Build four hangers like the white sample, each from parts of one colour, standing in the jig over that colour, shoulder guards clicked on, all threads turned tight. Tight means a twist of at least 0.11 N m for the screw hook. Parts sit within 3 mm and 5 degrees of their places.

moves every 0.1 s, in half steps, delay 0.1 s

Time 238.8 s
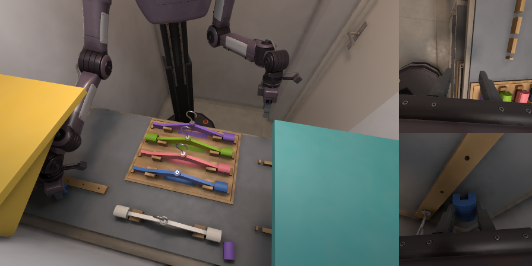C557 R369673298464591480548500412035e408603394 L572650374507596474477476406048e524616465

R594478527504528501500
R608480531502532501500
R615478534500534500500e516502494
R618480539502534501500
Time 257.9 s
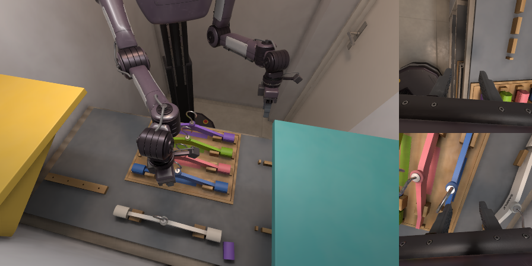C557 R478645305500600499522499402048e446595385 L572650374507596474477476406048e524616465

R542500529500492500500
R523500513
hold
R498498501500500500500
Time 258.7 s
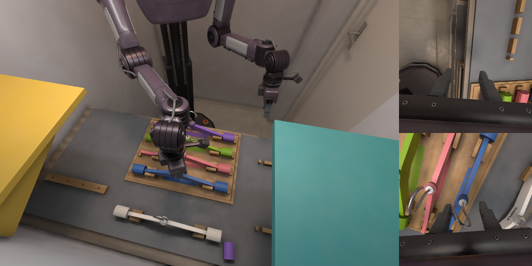C557 R484645309500600500527500404048e447597388 L573650374507596473477476406048e524616465

R533498464500494500500
R508498452
R477496456
R453496470
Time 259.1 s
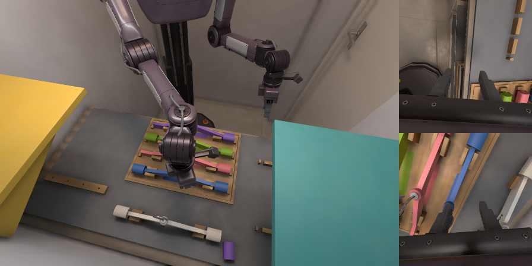C557 R490645300500600500530501405048e455587382 L573650374507596473477476406048e524616465

R439498495
R441498518
R463500541
R489500553
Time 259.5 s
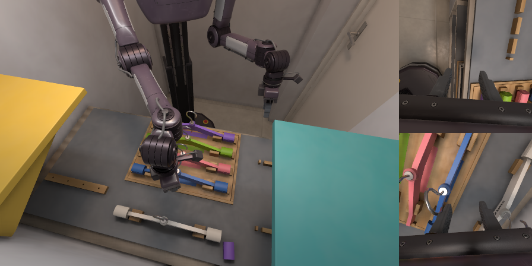C557 R479645300500600500530500405048e449590382 L572650374507596474477476406048e524616465

R518500551500498500500
R541500539
R554500516
R555500491
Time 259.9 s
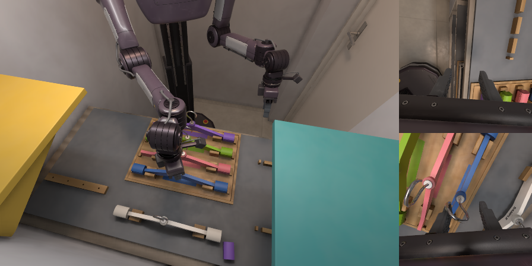C557 R484646309500600500531500405048e446597388 L572650374507596473477476406048e524616465

R535498466
R510498453
R482498453
R460496465
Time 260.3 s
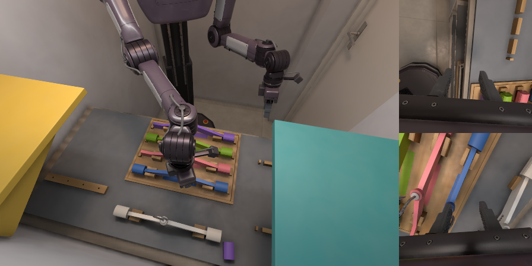C557 R490646301500600500531500405048e455588383 L573650374507596473477476406048e524616465

R443498490
R438498511
R456500537
R483498551
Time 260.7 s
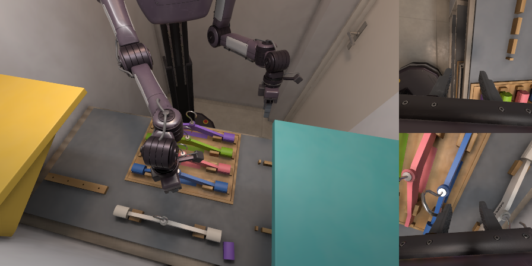C557 R479646299500600500531500405048e450590382 L573650374507596474477476406048e524616465

R514500552
R538500542
R551500519
R550500500
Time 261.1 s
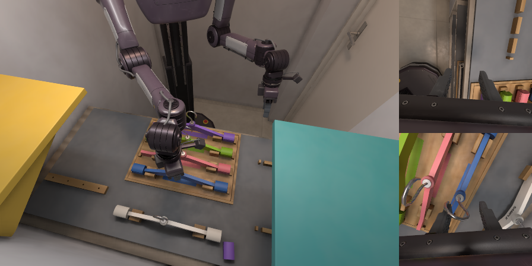C557 R485646309500600500531500405048e448596388 L572650375507596473477476406048e524616465

R517508505
R478518519500500500468
R461520518
R466516509498500499460
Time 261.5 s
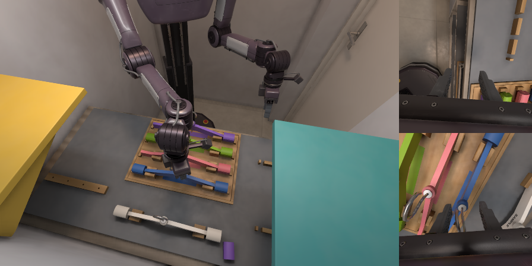C557 R485649310500600500531500405048e449597389 L573650374507596474477476406048e524616465

R480510505500500500460
R495504503500500500466
R502498501
hold
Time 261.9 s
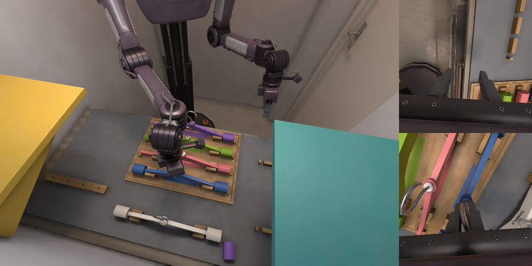C557 R482651311500600500531500405007e447599391 L572650374507596474477476406048e524616465

hold
R497498503500504500497
R498498501500522500500
R498498501500540500500
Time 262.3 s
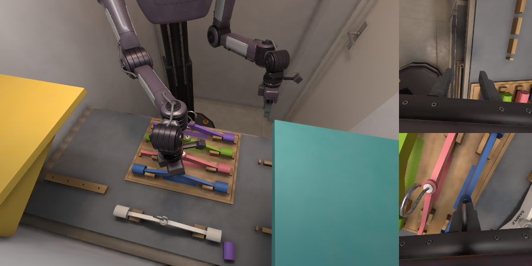C557 R482651311500600500524500403005e447599391 L573650374507596473477476406048e524616465

R498498501500548500508
R499498502500550500500
R499498502500550500500e508492494
R499498504500548500500
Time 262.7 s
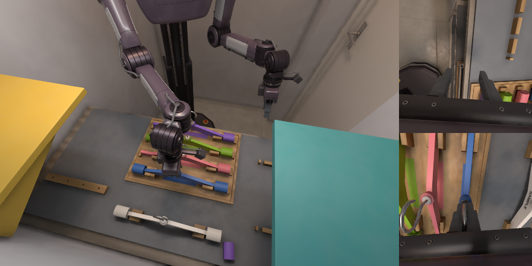C557 R482651311500600500491500400005e448597389 L573650374507596473477476406048e524616465

R497498503500540500500
R497498503500530500500
R497498503500518500500
hold
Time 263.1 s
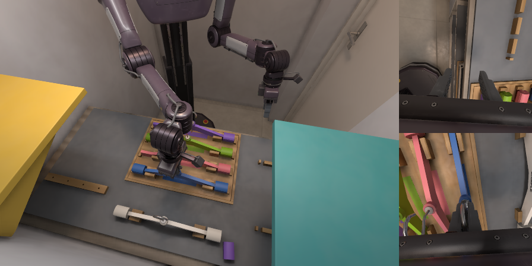C557 R482651311500600500466500406007e449597389 L573650374507596474477476406048e524616465

R499498504500504500505
hold
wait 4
R497498503500502500517 L515502504500498500500
L535504510501494498500
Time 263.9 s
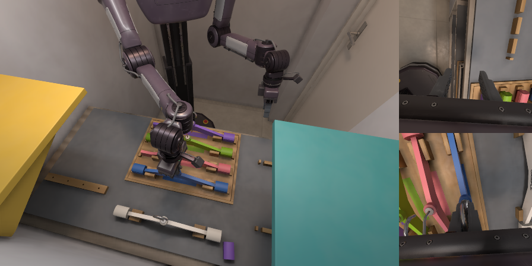C557 R482651311500600500465500406007e449597389 L573650374507596474477476406048e524616465

L557508512501486498500
L577512516502478499500
L594516521501472502500
R499494502 L607516525498466508500
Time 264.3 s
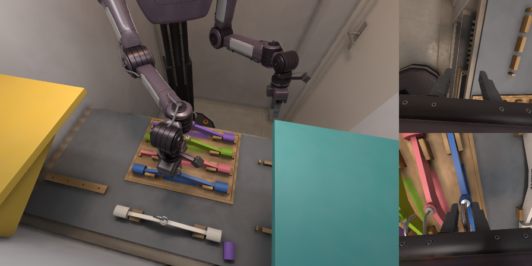C557 R482651311500600500464500407024e449597389 L585652377510596476487477404048e528616463

R499482502 L610516530495462511500
R496472501 L608514531495464511500
R486476504500504500500 L603512532495466511500
R477488508498510501500 L597512532493468508500
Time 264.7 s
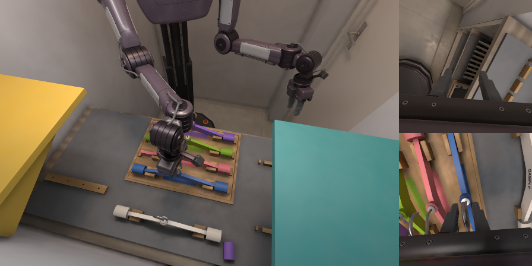C557 R482647311500600499464499407024e447597388 L612657383509597475519474405048e536615448

R461512514494518500500 L581510530494474507500
R446528520492524500500 L564506525496482505500
R445524526490530497500 L545502517498490501500
R452510528489536495500 L528500510500496500500
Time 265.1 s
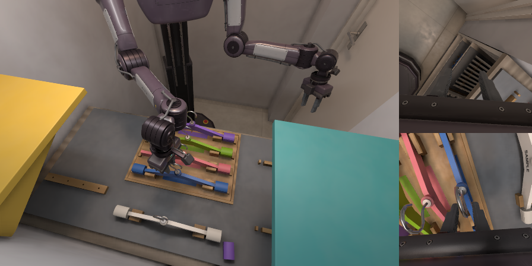C557 R474650313499600496452496412024e442601391 L628659389507596473535473411048e543613443

R459492532490538493500e455528533 L511500505500498500500
R463480533488536490500e448528537 L503498503
R460482530488530490500e457524542
R459490526488524490500e472522546
